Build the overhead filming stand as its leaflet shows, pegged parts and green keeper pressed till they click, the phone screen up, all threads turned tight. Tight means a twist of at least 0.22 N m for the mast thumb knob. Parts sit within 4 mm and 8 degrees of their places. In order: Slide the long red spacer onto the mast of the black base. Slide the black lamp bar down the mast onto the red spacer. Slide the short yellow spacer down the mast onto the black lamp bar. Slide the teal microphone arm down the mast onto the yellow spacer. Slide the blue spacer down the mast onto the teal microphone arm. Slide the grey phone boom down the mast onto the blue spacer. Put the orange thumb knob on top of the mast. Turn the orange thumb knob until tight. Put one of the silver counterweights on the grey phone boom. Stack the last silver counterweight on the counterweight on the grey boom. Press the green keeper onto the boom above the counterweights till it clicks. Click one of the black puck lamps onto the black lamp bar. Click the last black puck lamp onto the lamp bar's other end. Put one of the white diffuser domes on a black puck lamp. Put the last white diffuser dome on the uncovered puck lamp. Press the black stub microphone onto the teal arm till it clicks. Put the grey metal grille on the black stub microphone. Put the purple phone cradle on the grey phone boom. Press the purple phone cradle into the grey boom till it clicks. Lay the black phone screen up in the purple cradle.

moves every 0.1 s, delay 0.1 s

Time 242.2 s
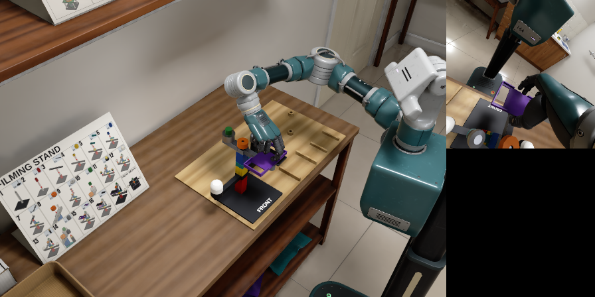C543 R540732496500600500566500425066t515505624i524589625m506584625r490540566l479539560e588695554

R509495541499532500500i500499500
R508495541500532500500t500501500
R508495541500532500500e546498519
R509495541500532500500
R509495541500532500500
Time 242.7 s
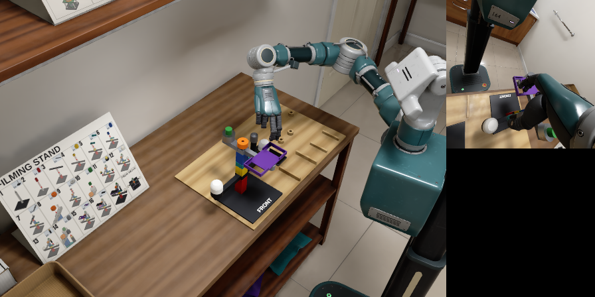C543 R544729519499600499513499401075t515502624i524592625m506592625r490540566l479539560e613695568

R509499541500532500500
R508504541500532500500
R508519539500530500500e540505504
R507535536500527500500
R506547527500521500500
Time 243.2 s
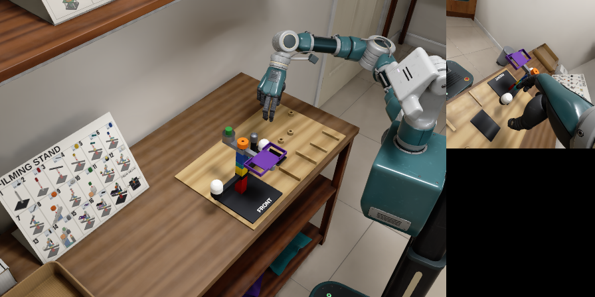C543 R549732542499600498454498411075t515502624i524592625m506592625r490540566l479539560e637697573

R504556516500513500500
R501560506501506500500
R500561501e500515500
R500559499
R501555499
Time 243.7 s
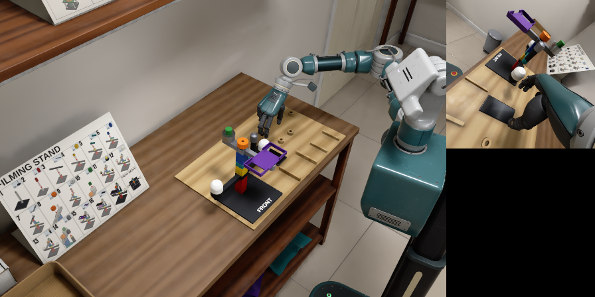C543 R550762551499600499436498423075t515502624i524592625m506592625r490540566l479539560e644706573

R501543498
R500528498
R500515498
R501507499
R500502499
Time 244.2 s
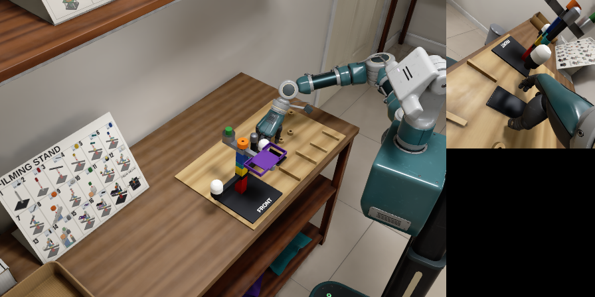C543 R550782551499600499436499423075t515502624i524592625m506592625r490540566l479539560e642713573

hold
hold
hold
hold
R501507499
R500514500501499500500
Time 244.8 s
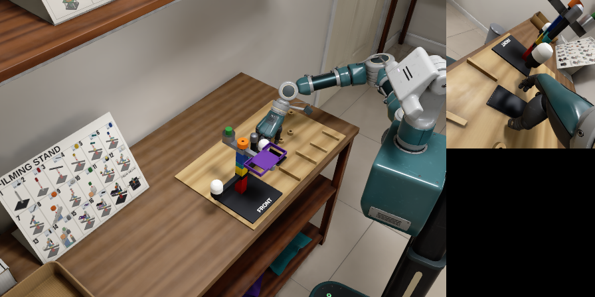C543 R550783551499600499436498423075t515502624i524592625m506592625r490540566l479539560e642713573

R500514499501499499500
R500510499e494500500
R501508499e497500500
R500506499
hold
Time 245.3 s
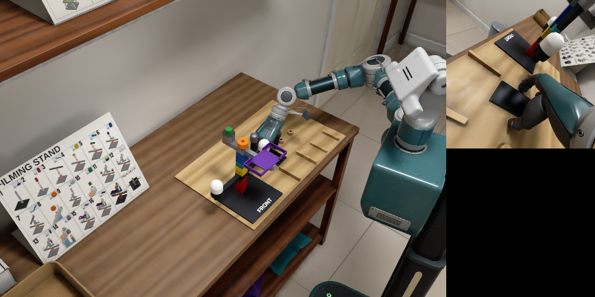C543 R550790552499600500437499423075t515502624i524592625m506591625r490540566l479539560e640714573

hold
Rt500503500i500496500m500497500
R501504499t500509500i500491500m500491500
Rt500513500i500487500m500488500
Ri500487500
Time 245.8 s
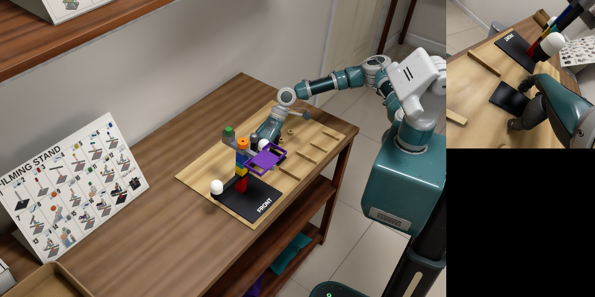C543 R550790551499600500437499423071t515502624i524586625m507590625r490540566l479539560e640715573

Rt500514500i500488500m500488500
R502504499t500513500i500495500m500489500
Rt500513500i499495500m500501500
Rt501500500i499495500
Rt500503500i499499500m500498500
Rt501507500i499496499m500493499r500500499l500500499
